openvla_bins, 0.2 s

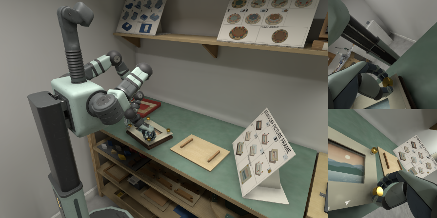R -89 177 1224, 0 90 44, 100 0 -1, 22, tips 13 21 104, 20 57 104, 5 56 105, -8 36 47. L -229 104 1370, 0 90 44, 52 -38 76, 23, tips 13 -21 104, 21 -56 106, 6 -58 105, -8 -36 46. Base. Camera 1617, -1 -90 -43

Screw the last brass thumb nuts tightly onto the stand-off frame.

127 128 129 128 52 92 96 128 124 128 128 132 129 128 133 128 128 128 129 128 128 129 128 57 94 98 128 132 128 127 123 128 128 125 128 128 128 129 128 128 128
